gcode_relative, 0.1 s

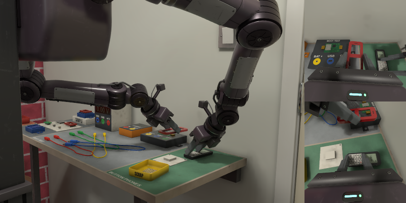R 551 -81 27, 15 65 -74, 97 -22 0, 40. L 586 37 79, 73 -18 -66, -24 -97 0, 49. Base. Camera -376 -655 359, 76 63 -15, 64 -77 0

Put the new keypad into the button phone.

T1 G91 G1 X0.3 Y-0.2 Z0.5 A0.0 B0.0 C0.0 S50.0
T2 G91 G1 X0.0 Y0.0 Z0.0 A0.0 B0.0 C0.0 S38.7
